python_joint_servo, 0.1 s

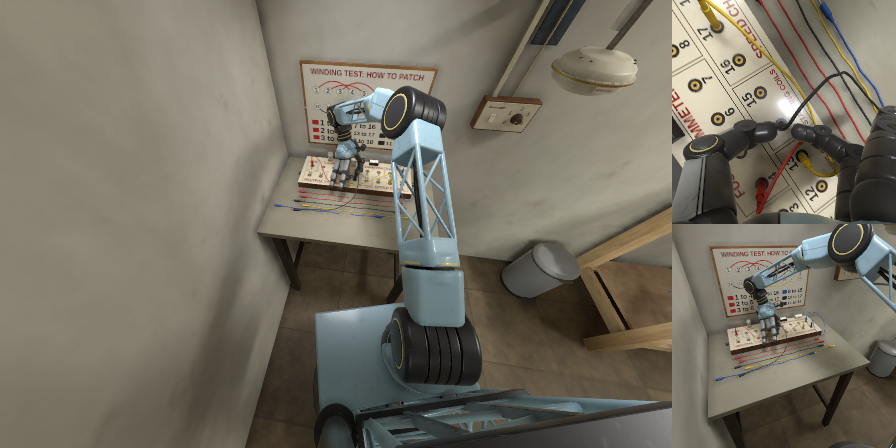R joints 9 60 27 65 -32 87 -108, 806 14 56, -39 -22 -90, -63 78 7, 17, tips 0 -21 158, 30 122 160, 0 19 160, -30 123 159. Torso joints 445. Base. Camera 13 194 786, 58 -7 -81, -12 -99 0
arm.servo_j([0.152, 1.055, 0.480, 1.136, -0.559, 1.512, -1.893])
arm.gripper.move(0.017)
arm.move_thumb(0.000, -0.021, 0.158)
arm.move_index(0.030, 0.122, 0.160)
arm.move_middle(0.000, 0.019, 0.160)
arm.move_ring(-0.030, 0.123, 0.159)
torso.move(0.445)
base.move(0.000, 0.000, 0.000)

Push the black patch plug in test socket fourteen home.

arm.servo_j([0.203, 1.028, 0.517, 1.170, -0.516, 1.474, -1.925])
arm.gripper.move(0.016)
arm.move_index(0.030, 0.125, 0.157)
arm.move_ring(-0.030, 0.125, 0.157)
